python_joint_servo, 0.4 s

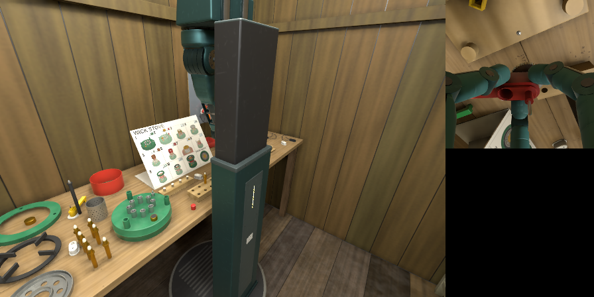R joints 82 19 104 18 -88 157, 176 -433 929, 1 2 -100, -59 81 1, 24, tips 0 -20 151, 16 9 152, -20 12 152. Torso joints 721. Base. Camera -479 551 1352, 58 -71 -40, -77 -64 1
arm.servo_j([1.434, 0.336, 1.821, 0.315, -1.535, 2.748])
arm.gripper.move(0.024)
arm.move_thumb(0.000, -0.020, 0.151)
arm.move_index(0.016, 0.009, 0.152)
arm.move_middle(-0.020, 0.012, 0.152)
torso.move(0.721)
base.move(0.000, 0.000, 0.000)

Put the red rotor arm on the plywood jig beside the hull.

arm.servo_j([1.574, 0.321, 1.644, 0.215, -1.295, 2.836])
arm.gripper.move(0.009)
arm.move_thumb(-0.001, -0.016, 0.150)
arm.move_index(0.006, 0.009, 0.149)
arm.move_middle(-0.006, 0.006, 0.146)
